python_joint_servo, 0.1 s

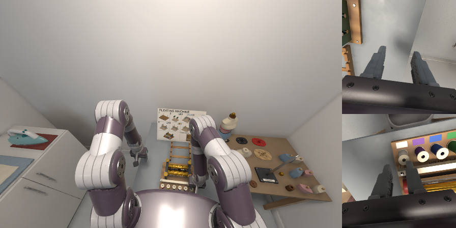R joints -21 48 29 129 0 -27 22, 241 -116 88, 0 0 -100, 0 100 0, 28. L joints 10 24 36 113 -1 8 -8, 346 239 170, 0 0 -100, 0 100 0, 50. Torso joints 841. Base. Camera 24 10 921, 72 7 -69, 10 -100 0
right.servo_j([-0.374, 0.842, 0.513, 2.246, -0.007, -0.464, 0.381])
right.gripper.move(0.028)
left.servo_j([0.167, 0.421, 0.625, 1.965, -0.025, 0.133, -0.146])
left.gripper.move(0.050)
torso.move(0.841)
base.move(0.000, 0.000, 0.000)

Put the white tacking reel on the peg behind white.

right.servo_j([-0.185, 0.747, 0.461, 2.292, -0.005, -0.370, 0.191])
right.gripper.move(0.050)
left.servo_j([0.167, 0.420, 0.625, 1.965, -0.027, 0.133, -0.143])
